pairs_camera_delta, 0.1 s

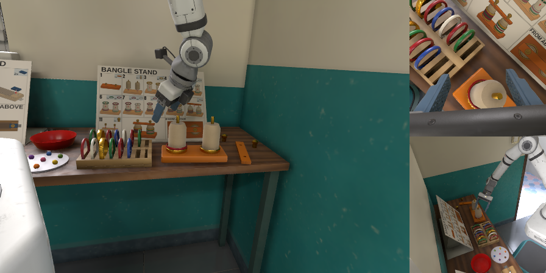R -118 -74 663, -44 58 68, 50 -47 73, 77. Base. Camera 302, 7 -95 -32

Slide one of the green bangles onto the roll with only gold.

position x=-21 y=+1 z=+12 rotation rx=-2.6 ry=-2.1 rz=-8.4 | base forward=+0 left=+0 turn_left=+0.0
